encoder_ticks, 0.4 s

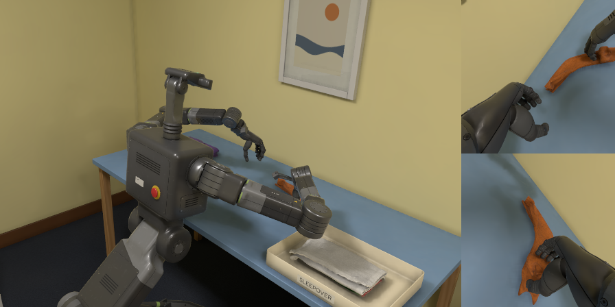R joints 68 58 -69 110 -120 58 -155, 516 -214 805, -1 0 -100, 88 47 -1, 55, tips 15 12 124, 21 82 125, 4 82 126, -13 82 122, -28 85 109. L joints 95 36 -81 106 64 -72 47, 536 69 923, 0 1 -100, -91 42 0, 44, tips 15 -17 124, 21 -76 125, 4 -76 125, -13 -76 122, -28 -79 110. Torso joints 209. Base. Camera -794 -1153 1721, 64 66 -40, 73 -69 3
2827,2707,1266,3297,683,2703,288,55,15,12,124,21,82,125,4,82,126,-13,82,122,-28,85,109,3131,2459,1127,3252,2776,1229,2582,44,15,-17,124,21,-76,125,4,-76,125,-13,-76,122,-28,-79,110,209,0,0,2048

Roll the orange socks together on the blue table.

2819,2707,1263,3295,677,2695,288,56,15,12,124,21,82,125,4,82,126,-13,83,122,-28,85,109,3131,2458,1127,3252,2776,1229,2582,44,15,-17,124,21,-76,126,4,-76,125,-13,-76,121,-28,-79,109,209,0,0,2048
